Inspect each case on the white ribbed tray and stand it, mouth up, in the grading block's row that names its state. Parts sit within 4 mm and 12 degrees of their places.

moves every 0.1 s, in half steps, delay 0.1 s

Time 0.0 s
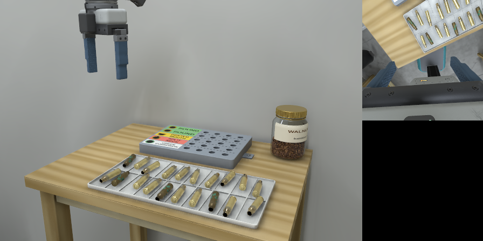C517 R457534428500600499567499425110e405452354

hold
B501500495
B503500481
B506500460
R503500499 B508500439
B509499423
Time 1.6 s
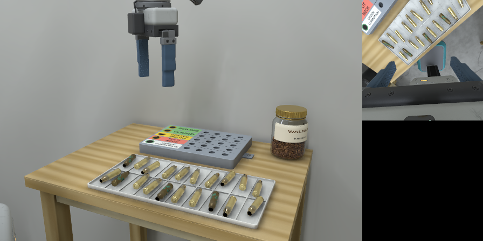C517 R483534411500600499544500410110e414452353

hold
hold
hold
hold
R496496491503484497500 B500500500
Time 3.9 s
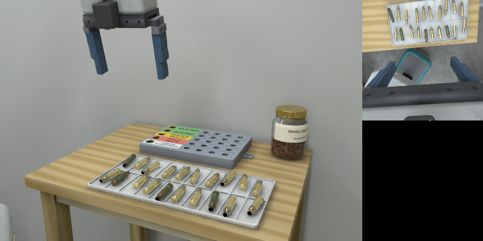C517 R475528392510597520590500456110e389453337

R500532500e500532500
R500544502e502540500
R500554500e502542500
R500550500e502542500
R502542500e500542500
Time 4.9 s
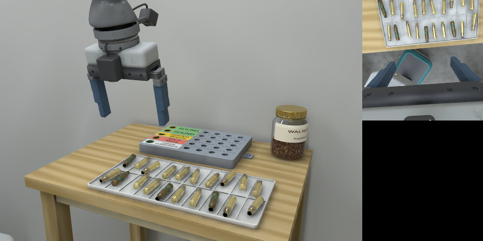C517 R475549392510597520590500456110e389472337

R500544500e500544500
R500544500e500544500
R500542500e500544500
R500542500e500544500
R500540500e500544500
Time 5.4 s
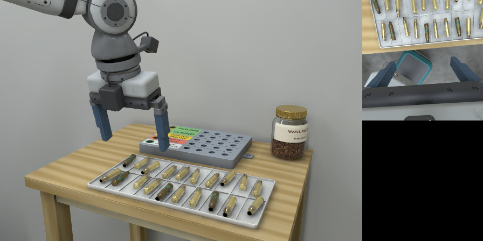C517 R475560392510598520590500456110e389483337

R500534500e498544500
R500522500e498534500
hold
hold
hold
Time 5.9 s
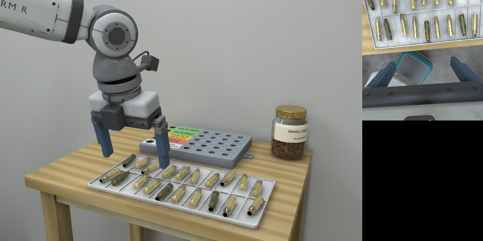C517 R475567392510597520590500456110e389492337

hold
hold
R495502511498500501500
R489506522493500503500
R481510539493498504500
R473512551493498504500
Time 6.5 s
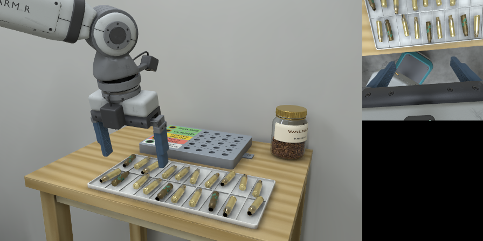C517 R474567394509598518590500456110e390492337

R467516568493500504500
R461518579493500504500
R460518581493500504500
R462516575493500503500
R469514562493498503500
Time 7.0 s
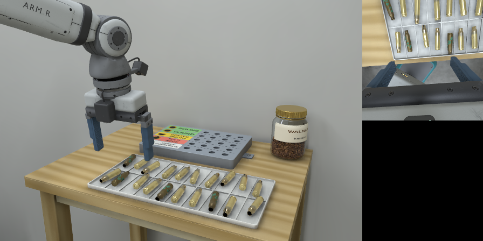C517 R465571412505599511590500457110e400491340

R473512551495498505500
R483510537495500505500
R488506524495500503500
R493502511
hold
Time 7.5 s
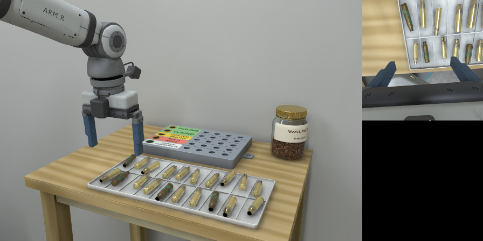C517 R460574424503600505590499457110e407490347

hold
hold
R516500492
R535500484
R560500473
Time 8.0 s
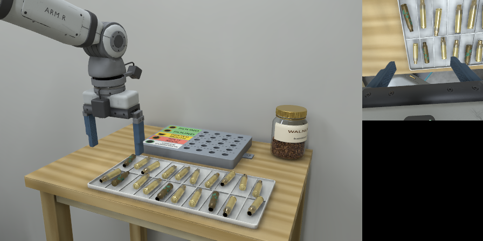C517 R461574423503600505591500458110e407490348

R574502466
R576502465
R569500467500500500500
R553500476
R537500484
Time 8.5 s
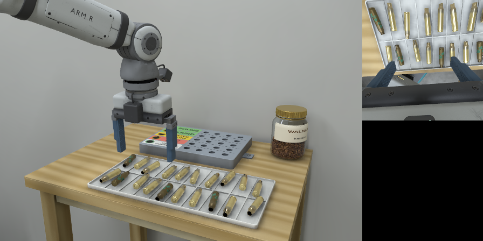C517 R479574415502600505591501458110e411490351

R518500492
hold
hold
hold
hold
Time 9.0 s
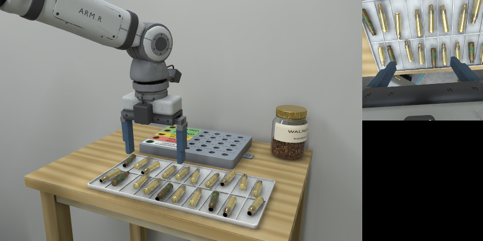C517 R482574413502600505591500458110e413491352

R516498494
R535498484
R558500473
R571500468
R574500464
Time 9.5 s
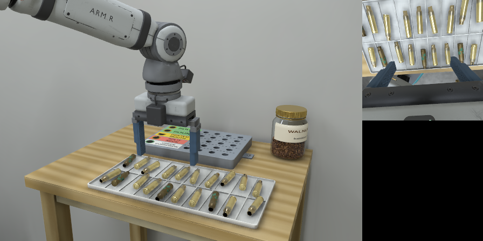C517 R490574409502600505591500458110e415491354

R569500467
R553498476
R535500484
R516500492
hold
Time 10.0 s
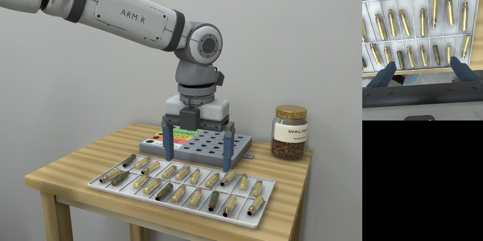C517 R504574403502600505591501458110e424492357

hold
hold
R516498494
R535498484
R558500473
R571500468
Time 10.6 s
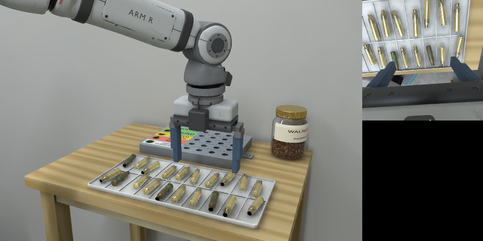C517 R509574401502600505591500458110e426493357

R574500464
R569502467
R553500476
R537500484
R516498492
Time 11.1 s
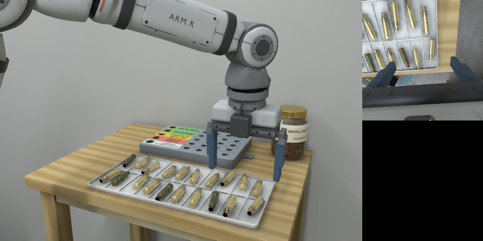C517 R525574393501600505591501458110e438496359

R505500497
hold
hold
R496494507491500504460
R490488518482502508460
R483490539474502512460
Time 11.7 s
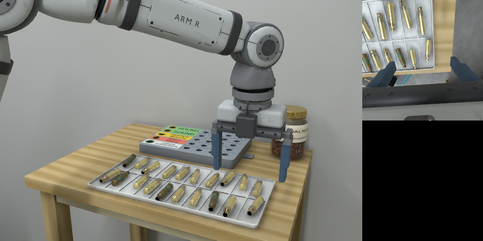C517 R526574393501600503591500458110e440497360

R475498554470502513460
R467510570468502515460
R460518581470502515460
R461528579470500515460
R465534570470500515460
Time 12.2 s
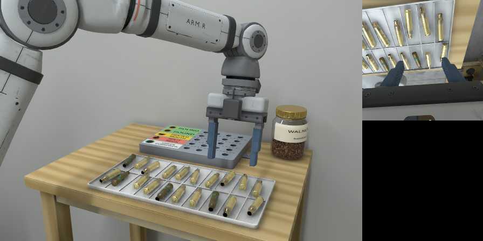C517 R520574407489597478590500456071e448503373

R474538556470502515460
R483536539470502515467
R489530522472502514500
R493524511479502511500
R498514501488502507500
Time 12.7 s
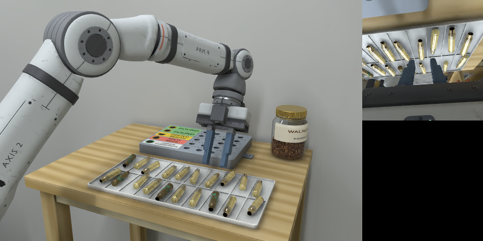C517 R514583420477585453589500455026e457515390

hold
hold
hold
R499510498500502500497
R499522496498504500500
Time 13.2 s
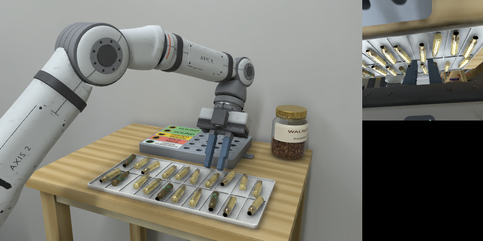C517 R513585421473582449589500454020e459519392

R499526496498504500500
R500522498
R500512500
R500506500
hold
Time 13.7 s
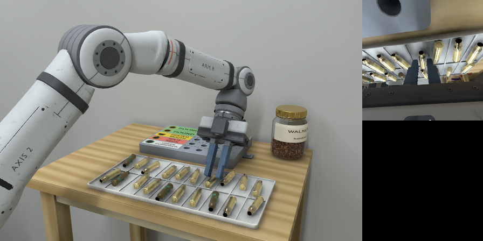C517 R513590420472581448588499452017e460519392

R500502500
R500500500502500500493
hold
hold
hold
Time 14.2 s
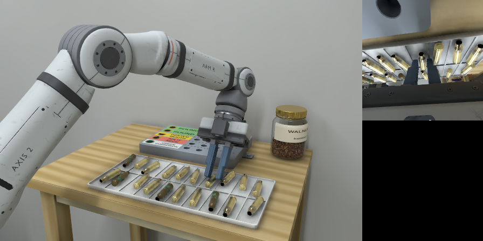C517 R513590420472582449588500452017e460519392

hold
hold
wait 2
R500490502505500497500
R499480504514498495500
R500468510524494493500
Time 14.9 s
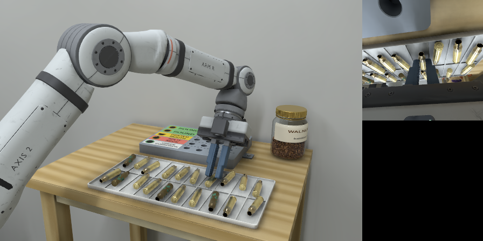C517 R513589421473583451588500452013e460519392

R501462521533490491500
R501458539537490490500
R502458554539490491500
R503464566539490491500
R501472572539490491500
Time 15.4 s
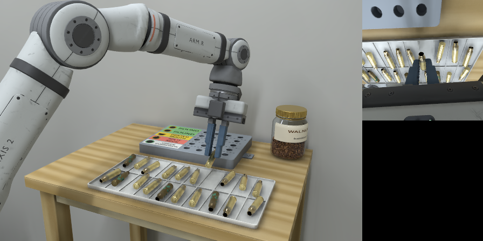C517 R514579430483596476592506461013e453511385

R501478574540490489500
R500480576540490489500
R500486576539490491500
R502490579539492491500
R502492577539492491500
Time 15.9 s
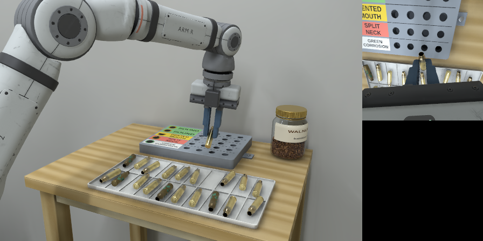C517 R514575449493599509595510472013e448507383

R500494576540490489500
R500498578540490489500
R502500579539490491500
R502502579539490491500
R500506576539490491500
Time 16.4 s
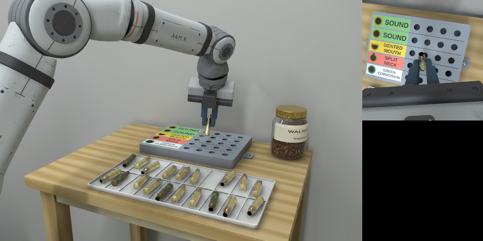C517 R515574469499591542598509484013e447506383

R497508573539490491500
R499512566541490491500
R499512555542490489500
R500512543540490489500
R497510528535492490500
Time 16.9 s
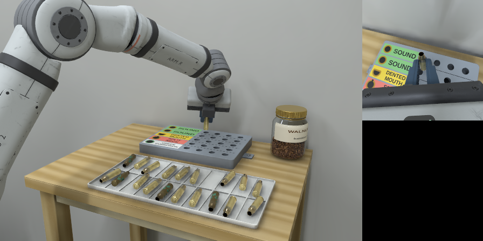C517 R515576486501571571600504495013e448508385

R500508518529494492500
R500504508517496496500
hold
hold
hold
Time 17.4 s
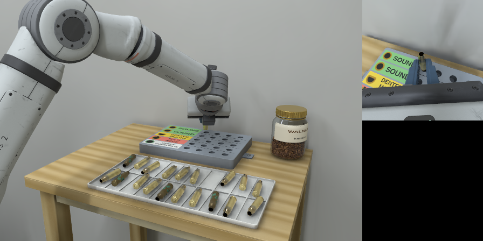C517 R514578489501558582600500499013e449508385

R500502500
R501506502
R503508503
R501510502
R502510500
R500510500
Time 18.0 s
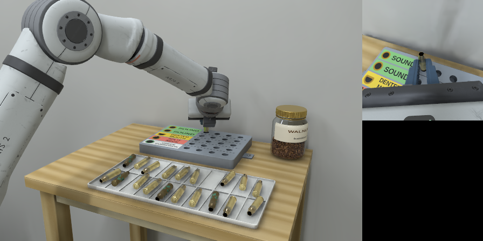C517 R515579490501558582600500499013e450509386

R500510500
R498510500
R500510500
R500510500
R500510500
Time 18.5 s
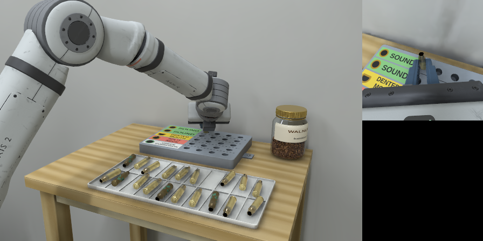C517 R515582490501558582600500499013e451510386

R500510498
R500510500
R500508500
R500504500500500500507
hold
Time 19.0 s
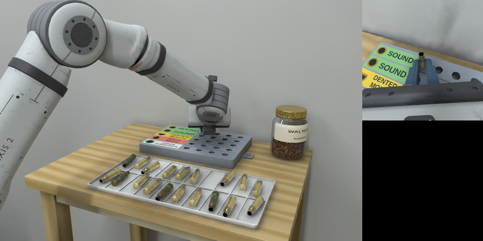C517 R515585490501558582600500499013e451511387

hold
hold
R498500500
hold
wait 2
R498492489498502500500
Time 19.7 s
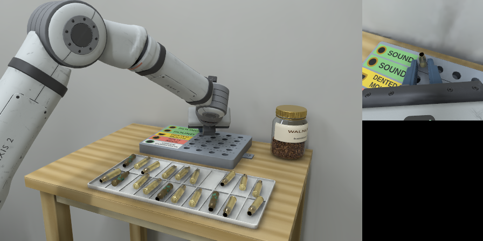C517 R515585490501558582600500499020e451511387

R497484477496506501500
R491476459491512502500
R482472446488516505500
R467470431486518505500
R456472418485520505500
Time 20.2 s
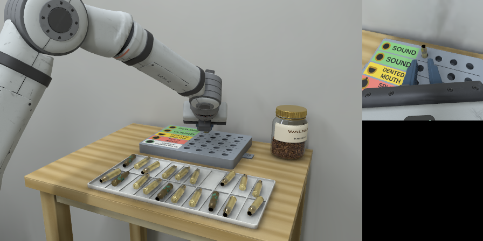C517 R512580481506563578599502490020e446505381

R445480411485520505500
R439486411485518505500
R434494412485518505500
R432500414483520504500
R430506415483520504500
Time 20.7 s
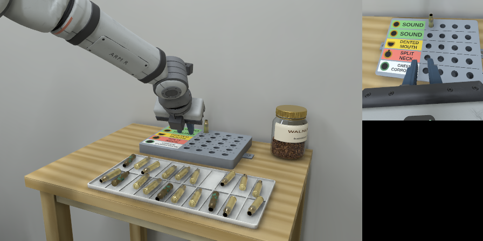C517 R497576459517573567596503473020e427494365

R431512418484520506500
R434518425484518506500
R440524434485518505500
R450528449483520504500
R464532461484520506500
